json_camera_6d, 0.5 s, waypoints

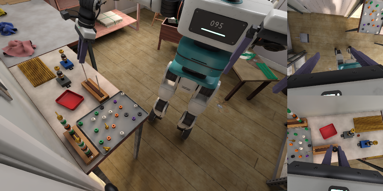R -309 -180 699, -39 70 60, -52 -70 49, 20. L 316 -51 416, -8 61 79, -87 -43 25, 128. Base. Camera 667, 8 -61 -79
{"right": {"position": [-0.309, -0.180, 0.699], "rotation": [-0.761, 0.121, -0.637, -0.520, -0.700, 0.489], "gripper": 0.020}, "left": {"position": [0.316, -0.051, 0.416], "rotation": [-0.490, 0.667, -0.561, -0.868, -0.431, 0.245], "gripper": 0.128}, "base": [0.000, 0.000, 0.000]}

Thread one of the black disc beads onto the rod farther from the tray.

{"right": {"position": [-0.317, -0.151, 0.732], "rotation": [-0.760, 0.119, -0.639, -0.520, -0.700, 0.489], "gripper": 0.017}, "left": {"position": [0.316, -0.051, 0.416], "rotation": [-0.490, 0.667, -0.561, -0.868, -0.431, 0.245], "gripper": 0.128}, "base": [0.000, 0.000, 0.000]}
